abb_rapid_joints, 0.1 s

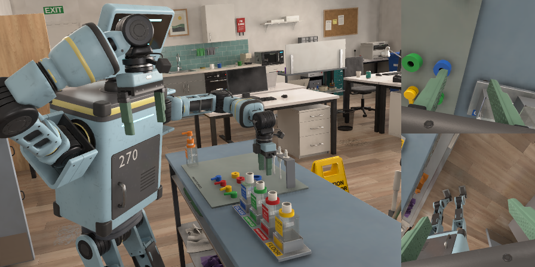R joints 146 50 -96 101 -55 112 -124, 361 -269 1335, 0 0 -100, 0 -100 0, 110. L joints 92 73 -90 109 -94 83 -99, 401 403 976, -2 -1 -100, 71 -71 0, 58. Torso joints 505. Base. Camera 886 -922 1515, -49 84 -25, 87 48 -9
T_ROB_R: MoveAbsJ [145.9,49.9,-96.3,100.9,-54.9,111.5,-123.7], vmax, fine, tool0;
T_ROB_R: g_MoveTo 110.0;
T_ROB_L: MoveAbsJ [91.5,72.8,-90.1,108.5,-94.3,82.8,-99.1], vmax, fine, tool0;
T_ROB_L: g_MoveTo 57.9;
Set_torso [504.9];
Set_base [0.0,0.0,0.0];

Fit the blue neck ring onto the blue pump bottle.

T_ROB_L: MoveAbsJ [88.6,79.0,-90.7,108.4,-95.3,79.3,-105.2], vmax, fine, tool0;
